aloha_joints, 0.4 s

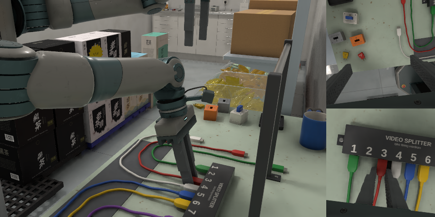R joints 84 4 -97 79 -109 78 -102, 687 78 837, 26 0 -96, 0 -100 0, 19. L joints 97 56 -70 96 -83 115 -137, 583 399 1118, 0 0 -100, 0 -100 0, 128. Torso joints 672. Camera 876 -518 1256, -37 85 -36, 91 41 1
[1.699, 0.975, -1.219, 1.677, -1.442, 2.014, -2.397, 1.00, 1.475, 0.074, -1.697, 1.379, -1.909, 1.353, -1.779, 0.15, 0.672]

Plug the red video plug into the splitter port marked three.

[1.699, 0.973, -1.220, 1.676, -1.443, 2.014, -2.396, 1.00, 1.476, 0.072, -1.696, 1.371, -1.906, 1.356, -1.776, 0.26, 0.672]
